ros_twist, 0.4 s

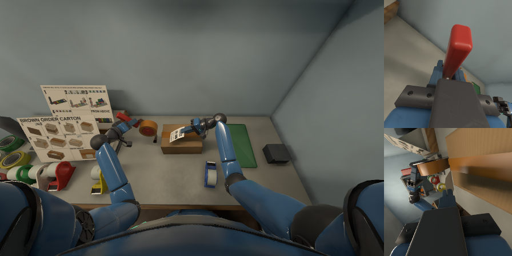R 558 52 201, 1 89 -46, 0 -46 -89, 0. L 602 353 231, 88 -26 -41, 5 -79 61, 26. Base. Head 0 52. Camera 106 1 814, 61 0 -79, 0 -100 0

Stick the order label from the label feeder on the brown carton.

right_twist: {linear: {x: -0.001, y: 0.008, z: -0.001}, angular: {x: -0.02, y: 0.00, z: 0.01}}
right_gripper: {position: 0.000}
left_twist: {linear: {x: 0.000, y: 0.000, z: 0.000}, angular: {x: 0.00, y: 0.00, z: 0.00}}
left_gripper: {position: 0.000}
cmd_vel: {linear: {x: 0.000, y: 0.000}, angular: {z: 0.000}}
head: {pan: 0.00, tilt: 0.00}
